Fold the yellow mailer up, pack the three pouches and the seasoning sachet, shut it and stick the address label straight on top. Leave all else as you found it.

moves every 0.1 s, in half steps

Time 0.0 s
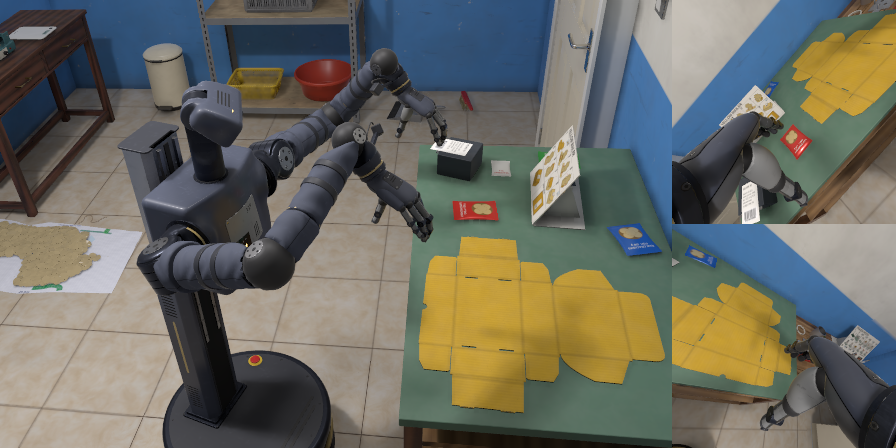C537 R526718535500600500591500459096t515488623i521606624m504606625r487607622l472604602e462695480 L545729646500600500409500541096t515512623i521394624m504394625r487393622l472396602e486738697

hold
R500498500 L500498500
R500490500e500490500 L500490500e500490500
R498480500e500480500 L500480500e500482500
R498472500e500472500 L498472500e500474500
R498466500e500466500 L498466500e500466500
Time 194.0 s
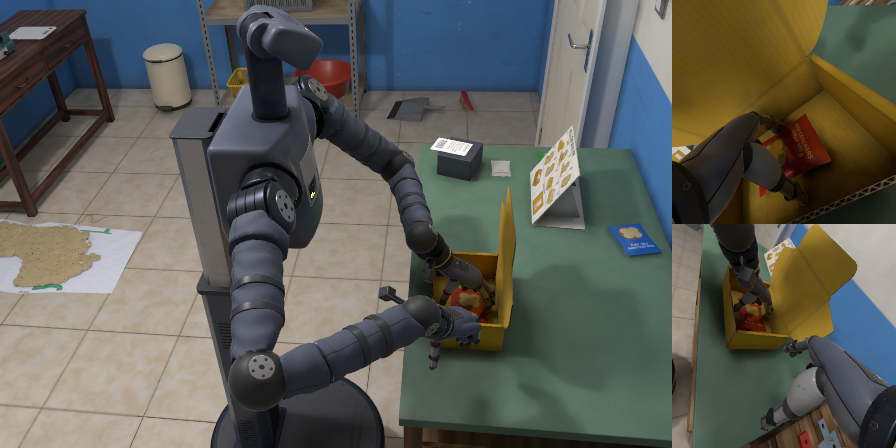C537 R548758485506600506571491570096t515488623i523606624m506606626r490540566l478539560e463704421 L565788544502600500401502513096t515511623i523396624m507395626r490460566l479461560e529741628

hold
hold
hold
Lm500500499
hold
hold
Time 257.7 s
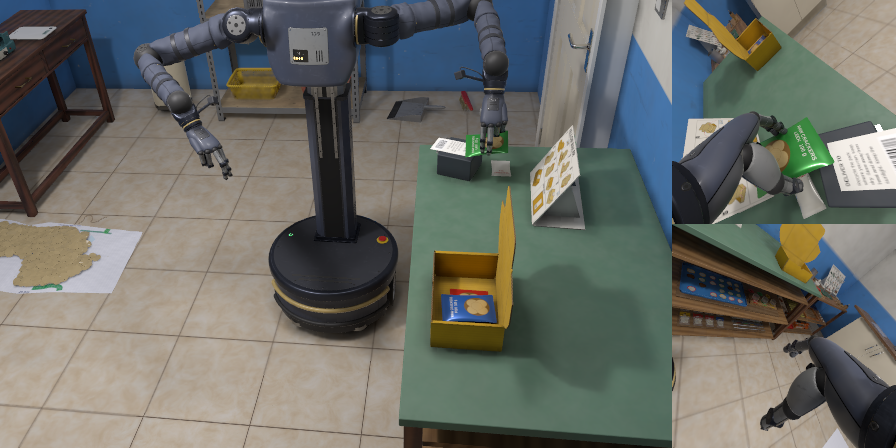C537 R395768681506600494568491427096t515488623i523606624m506606626r490540566l478539560e334714768 L597758687504599516516484597078t514497625i524408626m505399626r490457556l478458551e603690780

L433496447496498497500
L431494447494498499500
L431496447494500499500
L433498447496500497500e512510435
L436498452496498497500e508514432
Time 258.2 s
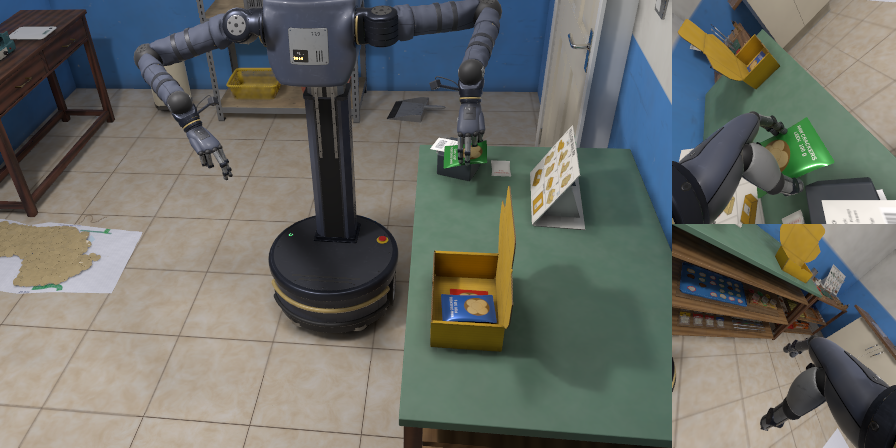C537 R395768681506600494568491427096t515488623i523606624m506606626r490540566l478539560e334714768 L579757672506599512515487598078t514497625i524408626m505399626r490457556l478458551e607690763

L461496469
L486496489
hold
hold
hold
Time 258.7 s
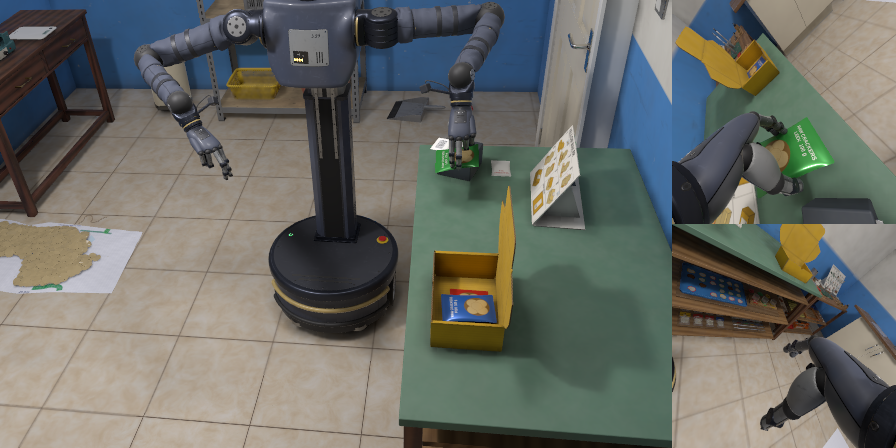C537 R395768681506600494568491427096t515488623i523606624m506606626r490540566l478539560e334715768 L574757668507599511514488598078t514497625i524408626m505399626r490457556l478458551e608691758

hold
L500500500
L502500500
hold
L500500500
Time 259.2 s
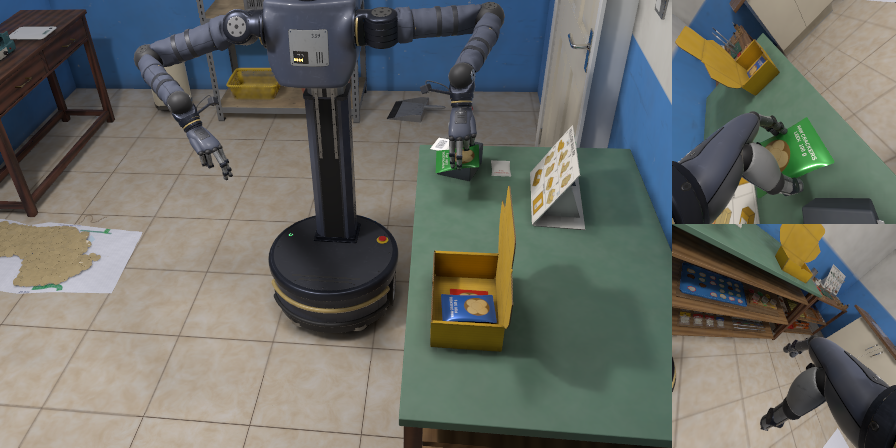C537 R395768681506600494568491427096t515488623i523606624m506606626r490540566l478539560e334715768 L574757668507599511514488598078t514497625i524408626m505399626r490457556l478458551e608691758

hold
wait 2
B504500500
B512500500
B521500501
B530500502
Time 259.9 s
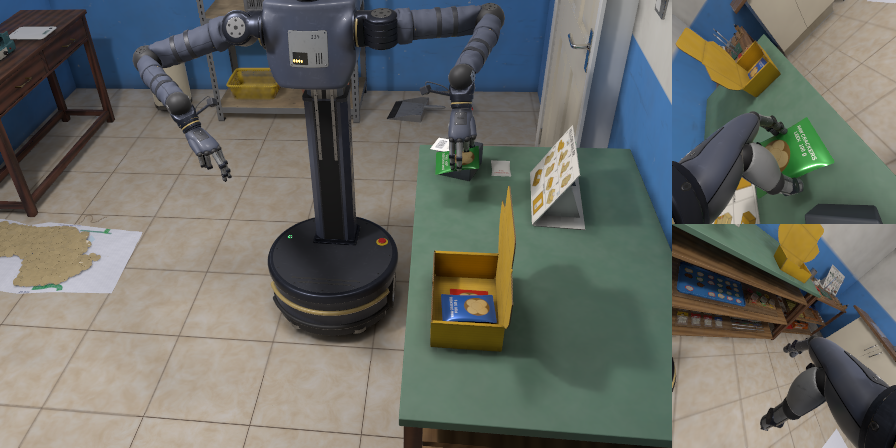C537 R395768676506600493568491427096t515488623i523606624m506606626r490540566l478539560e333715763 L573757664507599511514488598078t514497625i524408626m505399626r490457556l478458551e607691753

B538500502
B545500502
B551500502
B556500503
B561500503
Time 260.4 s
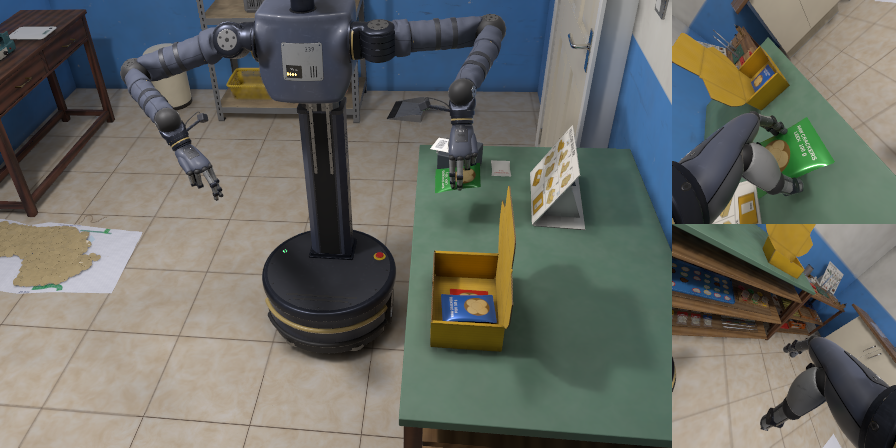C537 R392768651506600494568491427096t515488623i523606624m506606626r490540566l478539560e330715737 L570757639507599511513488598078t514497625i524408626m505399626r490457556l478458551e603691729

B566500504
B569500504
B570500504
B570500503
B569500504
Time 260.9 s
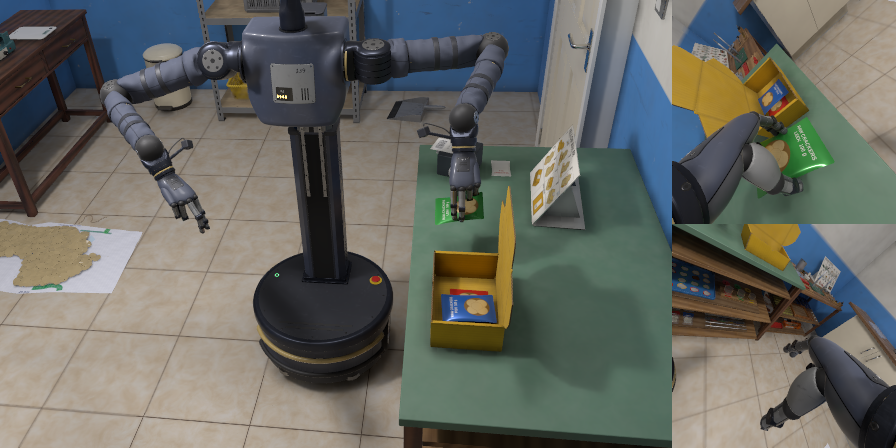C537 R388768612506600494569492428096t515488623i523606624m506606626r490540566l478539560e325715698 L567757603506599511512488599078t514497625i524408626m505399626r490457556l478458551e599691694

B568501504
B565500503
B561500501
B556500502
B551500503
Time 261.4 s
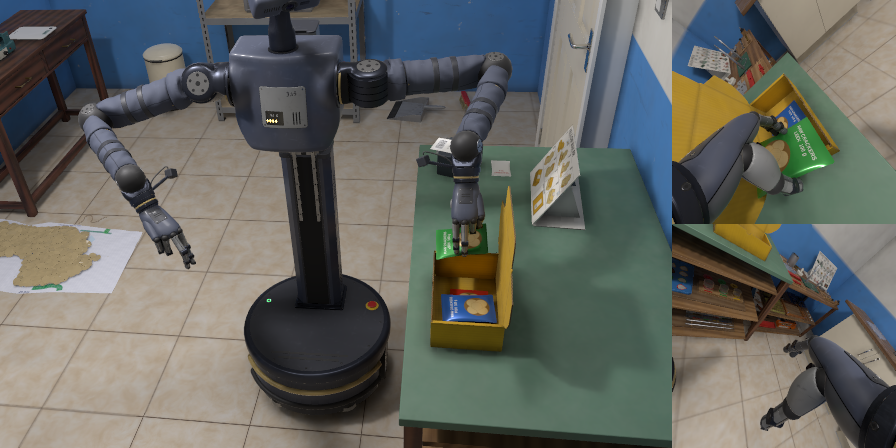C537 R385769577506600494570492429096t515488623i523606624m506606626r490540566l478539560e321715663 L564757570506599512511488599078t514497625i524408626m505399626r490457556l478458551e595691662

B544500502
B537500502
B529500502
B520500501
B511500500
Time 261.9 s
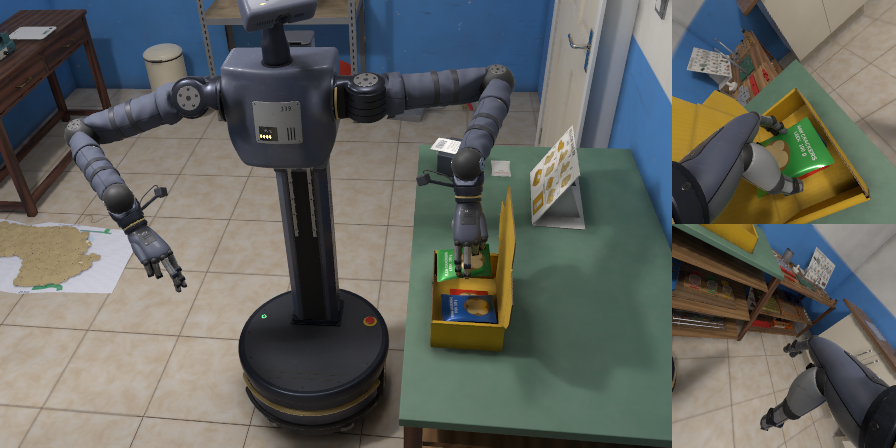C537 R383769558506600494570492430096t515488623i523606624m506606626r490540566l478539560e319715643 L562757552506599512510488599078t514497625i524408626m505399626r490457556l478458551e593691644

hold
hold
hold
hold
hold
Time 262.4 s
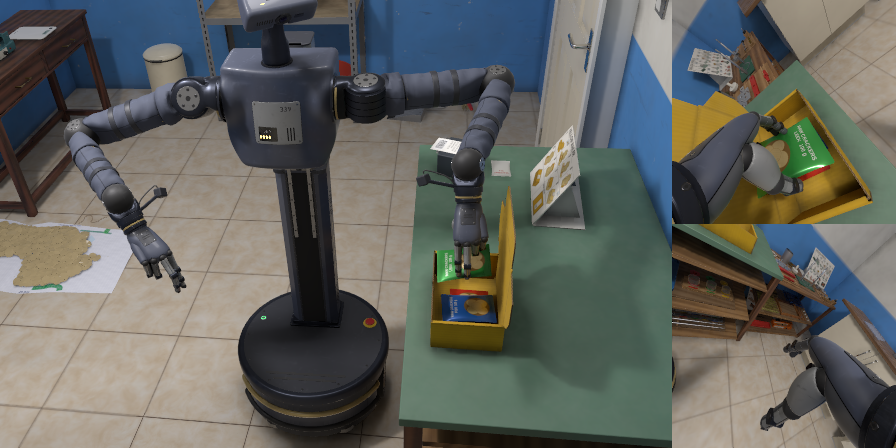C537 R383768558506600494570491430096t515488623i523606624m506606626r490540566l478539560e319715642 L562757552506599511510488599078t514497625i524408626m505399626r490457556l478458551e592691643

hold
hold
hold
hold
hold
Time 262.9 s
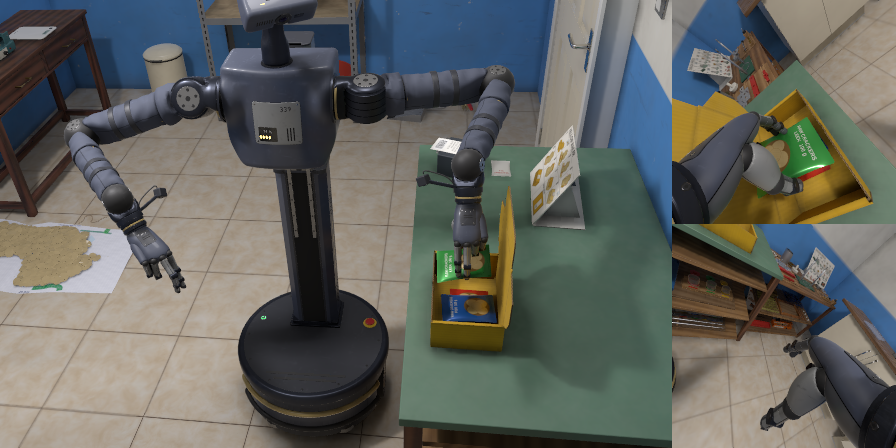C537 R383768558506600494570491429096t515488623i523606624m506606626r490540566l478539560e319715643 L562757552506599511510488599078t514497625i524408626m505399626r490457556l478458551e592691643

hold
hold
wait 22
L506522483496498499500
L511546466490496498500
L512560464488498500500
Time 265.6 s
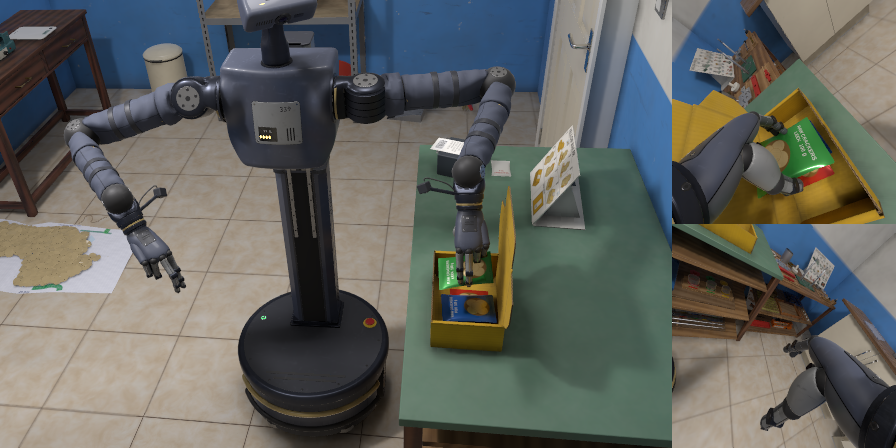C537 R383768558506600494570491429096t515488623i523606624m506606626r490540566l478539560e319715643 L563762548507599508508491599078t514497625i524408626m505399626r490457556l478458551e593692640

L510564471488498500500
L508566483489498502500
L506564493489500504500
L504548501
L500528502496500501500
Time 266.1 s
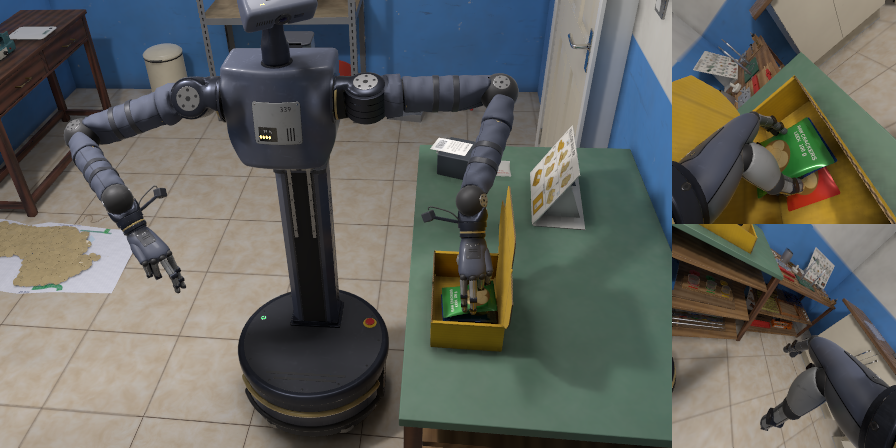C537 R383768558506600494570491429096t515488623i523606624m506606626r490540566l478539560e319715643 L565779544505600500508500600078t514497625i524408626m505399626r490457556l478458551e593693633

L500518500496500501500
L500516502
L500510502t501488501i499502501m501509500r500501502l501501501
Lt501503501i500494501m501502500r500503504l501501503
Lt500513498i500490499m501497499r500502507l501502507
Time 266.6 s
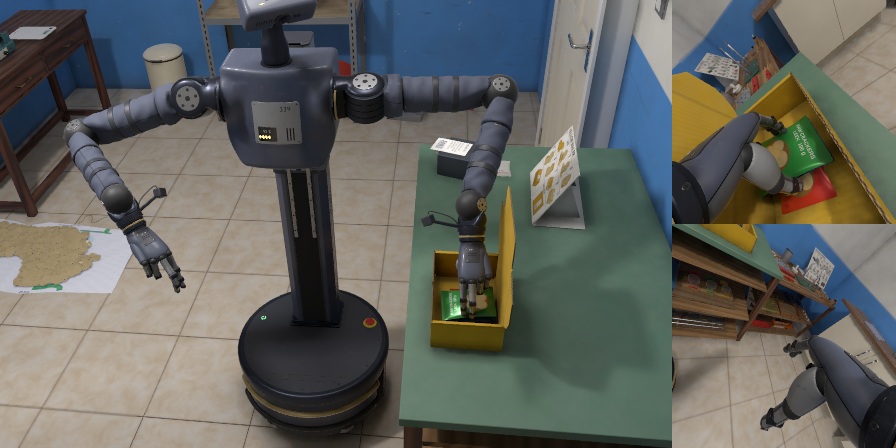C537 R383768558506600494570491429096t515488623i523606624m506606626r490540566l478539560e319715642 L565781543504600497508502600080t515497626i524406627m505399626r490458558l479459552e593693632

Lt500515497m501496499r500501505
Lt500511498i500493498l500501504
Lt500504499i500492497r500500502
Li500492497r500500502l500500501
Lr500500502l500500501
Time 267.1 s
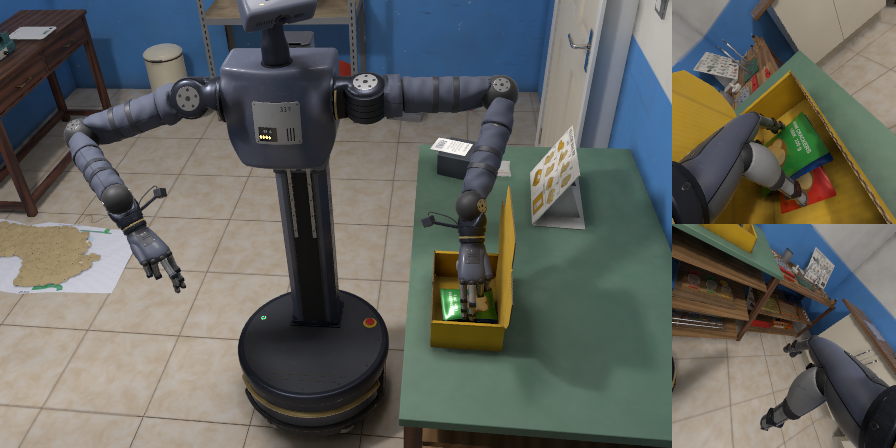C537 R383768558506600494570491429096t515488623i523606624m506606626r490540566l478539560e319715642 L565782544504600498508502600096t515512623i523396625m506395625r490460564l479461559e593693632

Lr500500502
hold
hold
L500494500t500501500i501494498m500499500
L498462500505500497500
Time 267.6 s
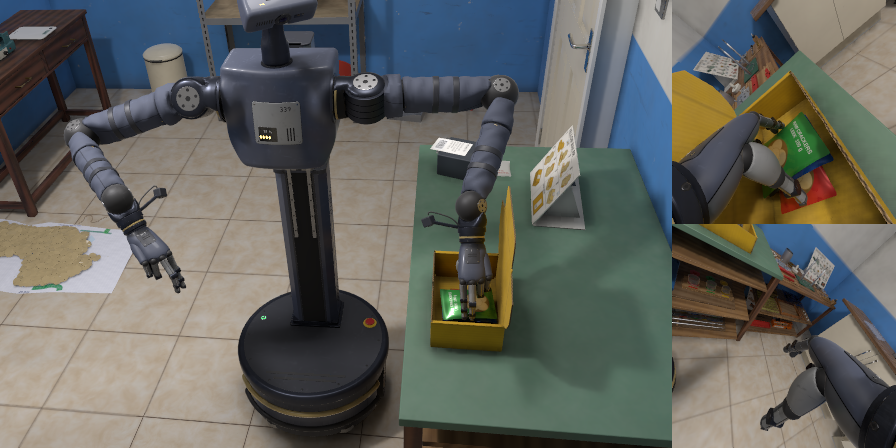C537 R383768558506600494570491429096t515488623i523606624m506606626r490540566l478539560e319715642 L565781544504600498508502600096t515511623i523394624m506395625r490460566l478461559e593693632

L492428500507500495500i501497499
L485414505509502494500i500502501
L477418512511506494500e502502519
L473430523512516500500
L471444531513524505500
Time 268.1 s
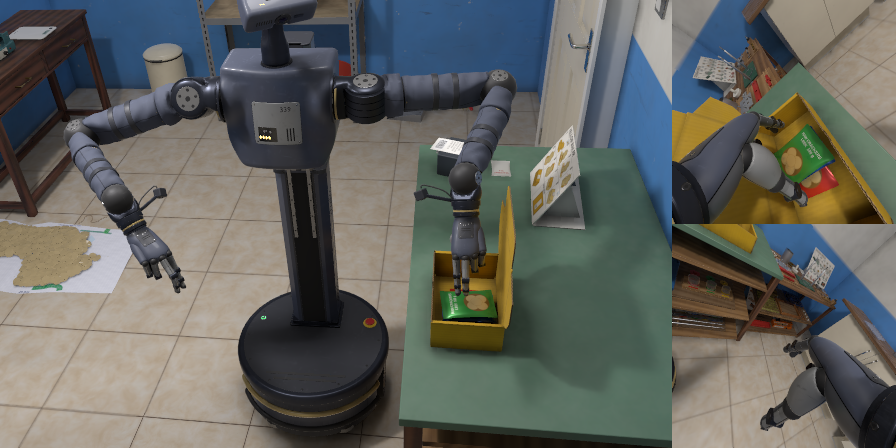C537 R383769558506600494570491429096t515488623i523606624m506606626r490540566l478539560e319715643 L561761546508599506514493599096t515512623i524393624m506394625r490460566l478461559e593692638

L481468523509516504500
L492490507504506501500
hold
hold
hold
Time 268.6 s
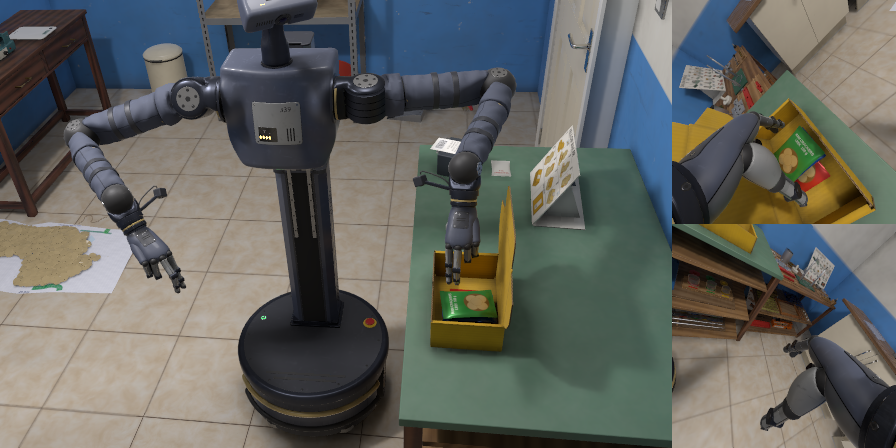C537 R383768558506600494570491429096t515488623i523606624m506606626r490540566l478539560e319715642 L558757549508599510521489597096t515512623i524394624m506394625r490460566l478461559e593692640

hold
L502500502
hold
hold
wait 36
L462500504498512502500
